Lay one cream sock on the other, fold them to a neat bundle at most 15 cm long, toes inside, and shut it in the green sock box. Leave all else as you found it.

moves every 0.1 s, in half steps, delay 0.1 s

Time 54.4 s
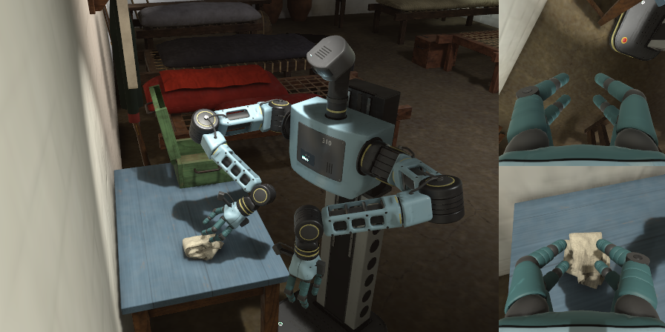C529 R470728559424565499499500600042t518471631i519529631m481529631r481471631e464656607 L537715472500600500554500584035t519526631i519474631m481474631r481526631e612644475

R494478503501500466500t500492500i500508500m500509500r500491500
R491484504502498462500t500498500i500502500m500502500r500498500
R486488504502496457500t500492500i500509500m500509500r500491500
R484490504501496454500t500499500i500502500m500502500r500498500
R482492503501496454500t500492500i500509500m500509500r500491500
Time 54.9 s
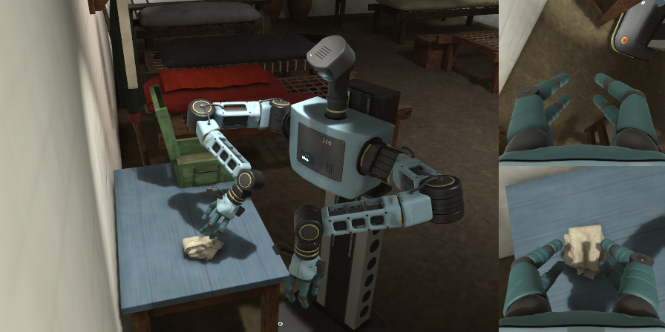C529 R469726559440580499498499600056t518464631i519536631m481536631r481464631e461653616 L537715472500600500554500584035t519526631i519474631m481474631r481526631e612644475

R481494505501496454500t500499500i500502500m500502500r500499500
R479496504501496454500t500491500i500509500m500509500r500491500
R477496503500496453500t500498500i500502500m500501500r500498500
R477498503500496453500t500491500i500509500m500509500r500491500
R476498505500496453500t500498500i500502500m500502500r500498500
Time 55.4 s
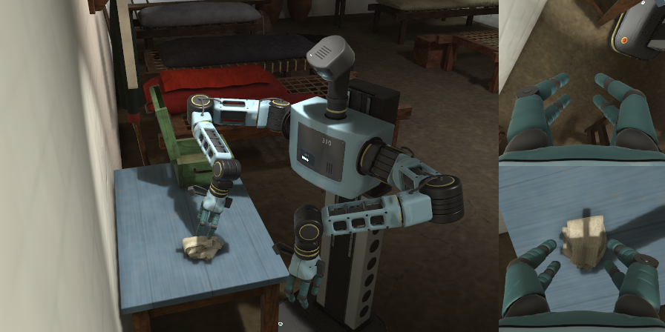C529 R465725560468595499495499600070t518457631i519542631m481542631r481458631e459653629 L537715472500600500554500584035t519526631i519474631m481474631r481526631e612644475

R478498506501496454500t500492500i500509500m500509500r500491500
R478498506501496454500
R482496503501496463500
R489498503500498477500
hold
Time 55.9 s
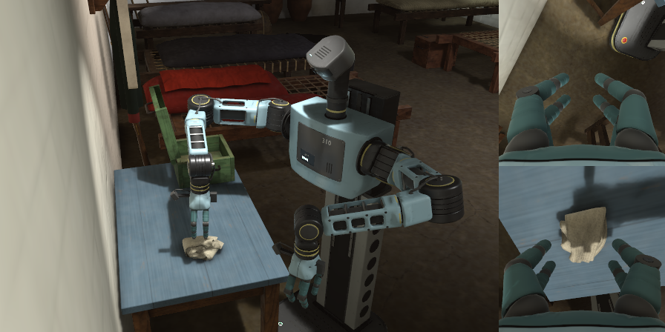C529 R462725560497600500492500600086t518449631i519551631m481551631r481449631e459655635 L537715472500600500554500584035t519526631i519474631m481474631r481526631e612644475

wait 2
R502498501500500500500
hold
Rt500498500i500502500m500502500r500498500
R500504500t500497500i500503500m500504500r500497500
R499512502t500498500i500502500m500502500r500498500
R499520502t500495500i500505500m500505500r500495500
